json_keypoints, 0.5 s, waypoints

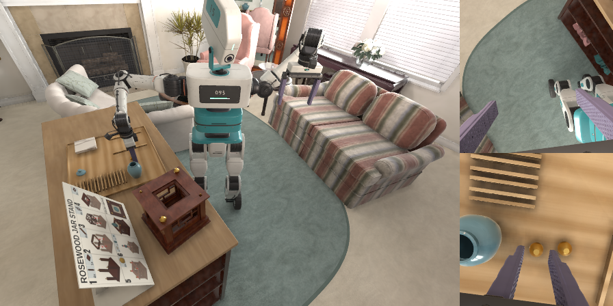R 210 -479 850, -1 -1 -100, -90 -43 1, 40. L 298 324 1266, 0 0 -100, 0 -100 0, 128. Base. Camera 1126 -64 1716, -74 10 -67, 9 99 6
{"right": {"points": [211.7, -478.1, 970.4, 237.6, -466.1, 850.1, 183.3, -491.6, 850.8]}, "left": {"points": [298.2, 324.2, 1386.4, 298.2, 250.2, 1266.4, 298.3, 398.2, 1266.4]}, "base": [0.0, 0.0, 0.000]}

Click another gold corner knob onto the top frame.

{"right": {"points": [209.6, -478.8, 940.3, 237.0, -466.4, 820.3, 182.8, -491.9, 820.2]}, "left": {"points": [298.4, 324.0, 1386.4, 298.4, 250.0, 1266.4, 298.4, 398.0, 1266.4]}}
